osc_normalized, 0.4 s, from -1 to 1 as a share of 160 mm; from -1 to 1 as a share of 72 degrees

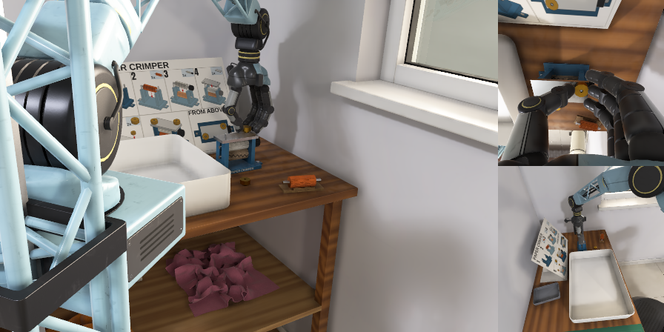R 894 61 121, 0 0 -100, 79 -62 0, 23, tips 0 -23 175, 30 16 177, 0 23 178, -30 17 177. Camera -387 -409 522, 88 31 -36, 35 -94 4

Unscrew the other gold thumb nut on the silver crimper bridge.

[-0.002, 0.001, 0.001, 0.003, 0.001, 0.550, 0.91, 0.000, -0.012, 0.005, 0.000, 0.000, 0.000, 0.000, 0.000, 0.000, 0.000, 0.008, -0.001]
